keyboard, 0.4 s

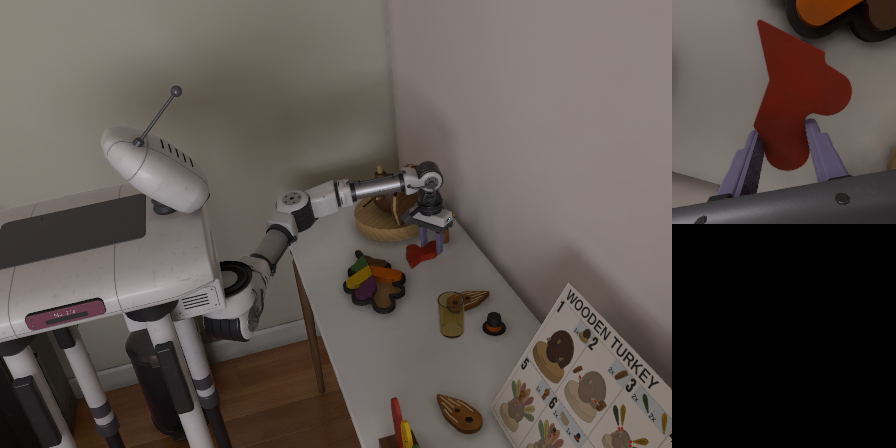R 143 1065 1561, -1 100 1, -76 -1 65, 40. Base. Camera 1144, -6 52 85, 99 12 0

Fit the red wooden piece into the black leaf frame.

> a36 r5 s33 e30 x10
